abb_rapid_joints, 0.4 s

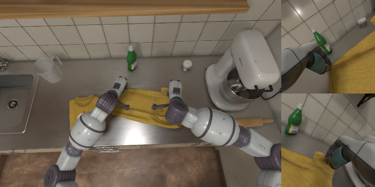R joints 116 24 -83 103 -148 89 -98, 840 46 122, 32 -4 -95, 94 -11 32, 0, tips 22 52 151, 29 70 154, 6 65 152. L joints 72 49 -28 105 38 -67 28, 853 335 56, 31 -2 -95, -95 7 -31, 0, tips 21 -49 154, 30 -66 156, 6 -62 155. Torso joints 390. Camera 440 171 941, 40 6 -91, 14 -99 0
T_ROB_R: MoveAbsJ [116.1,24.2,-82.9,102.5,-148.3,89.0,-98.5], vmax, fine, tool0;
T_ROB_R: g_MoveTo 0.0;
T_ROB_R: Set_thumb [21.9,52.2,150.9];
T_ROB_R: Set_index [28.8,70.4,154.1];
T_ROB_R: Set_middle [5.8,64.9,152.0];
T_ROB_L: MoveAbsJ [71.6,48.9,-27.7,104.9,38.4,-66.5,27.8], vmax, fine, tool0;
T_ROB_L: g_MoveTo 0.0;
T_ROB_L: Set_thumb [20.9,-48.7,154.1];
T_ROB_L: Set_index [29.7,-66.0,155.5];
T_ROB_L: Set_middle [5.7,-62.1,154.6];
Set_torso [390.0];

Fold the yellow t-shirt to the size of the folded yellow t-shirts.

T_ROB_R: MoveAbsJ [115.7,25.0,-84.7,108.8,-152.7,92.9,-94.0], vmax, fine, tool0;
T_ROB_R: Set_thumb [25.3,75.0,140.8];
T_ROB_R: Set_index [28.8,51.8,146.7];
T_ROB_R: Set_middle [6.2,60.5,149.8];
T_ROB_L: MoveAbsJ [67.5,50.4,-25.8,108.2,35.8,-62.5,30.1], vmax, fine, tool0;
T_ROB_L: Set_thumb [24.9,-83.4,139.1];
T_ROB_L: Set_index [28.6,-42.8,145.3];
T_ROB_L: Set_middle [6.8,-52.9,149.7];
